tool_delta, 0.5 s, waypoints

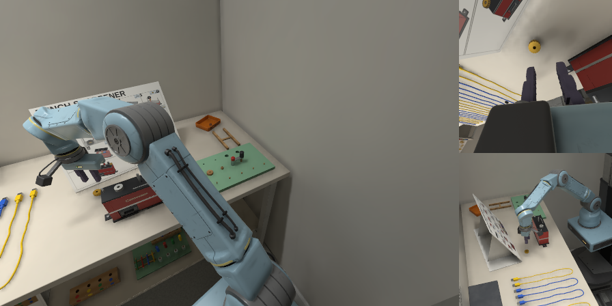R -461 460 430, 0 100 -1, 100 0 1, 31. Base. Camera 549, 0 64 77, 100 0 0

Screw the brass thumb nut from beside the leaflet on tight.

R501485568500501466500 B500500500
